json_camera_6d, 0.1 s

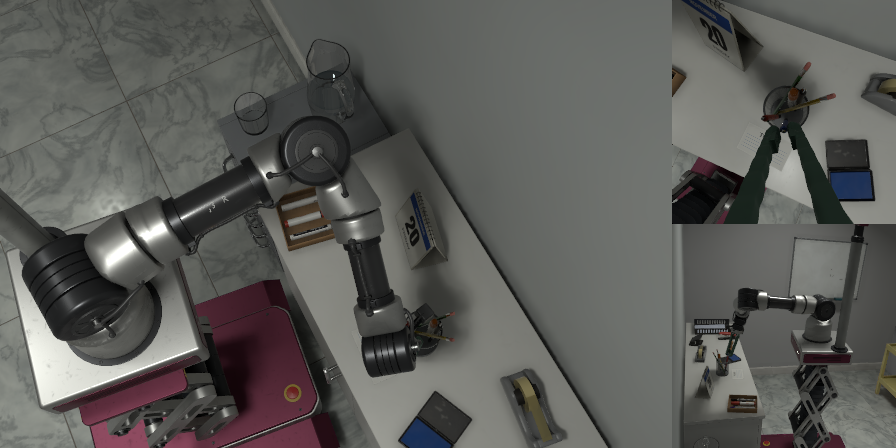R 142 223 1441, 22 8 97, 87 43 -24, 10. Camera 1561, -4 -35 -93
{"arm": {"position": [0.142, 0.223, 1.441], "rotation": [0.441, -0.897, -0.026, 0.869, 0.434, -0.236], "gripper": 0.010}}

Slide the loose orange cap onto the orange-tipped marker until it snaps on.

{"arm": {"position": [0.141, 0.223, 1.441], "rotation": [0.441, -0.897, -0.026, 0.869, 0.435, -0.235], "gripper": 0.025}}
